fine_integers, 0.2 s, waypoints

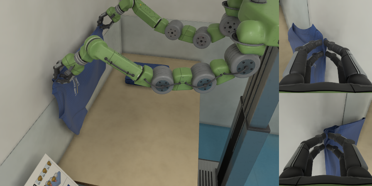R 852 -301 535, 78 0 -63, -63 0 -78, 0, tips 18 -4 147, 18 12 146, -18 9 146, -18 -8 147. L 856 298 533, 78 -1 -63, 63 0 78, 0, tips 18 1 147, 18 -14 147, -18 -11 146, -18 5 147. Base. Camera 331 1113 1130, 15 -78 -61, -98 -19 1
85228,-30145,53469,-16901,16901,-8008,0,1812,-360,14708,1842,1202,14607,-1842,866,14580,-1842,-803,14716,85575,29778,53309,16920,16856,7976,0,1845,143,14668,1842,-1447,14651,-1842,-1101,14648,-1842,530,14661,0,0,0

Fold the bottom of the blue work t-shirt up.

85021,-30186,53625,-16865,16875,-8037,0,1829,2477,12838,1842,-2620,12192,-1842,-2786,12103,-1842,2988,12033,85370,29787,53492,16904,16847,7993,0,1845,-2494,12816,1842,2470,12216,-1842,2695,12163,-1842,-3103,12017,-12,7,-1
